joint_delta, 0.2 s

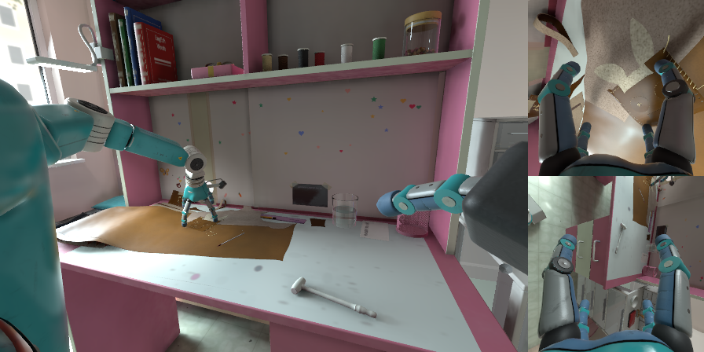R joints 56 29 -24 130 70 -89 70, 384 -22 240, 22 72 -66, 91 8 40, 126, tips 0 -73 123, 72 0 123, 0 72 123, -72 0 123. L joints 22 97 -46 71 -93 55 -64, 347 785 30, 7 35 -93, 59 -77 -24, 126, tips 0 71 122, 68 0 123, 0 -68 124, -71 0 122. Torso joints 321. Camera 217 -82 345, 40 89 -22, 91 -41 -4

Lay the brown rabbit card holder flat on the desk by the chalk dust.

R502499499499500499501500 L496501495518483496524479t500487501i488500500m500510499r514500501
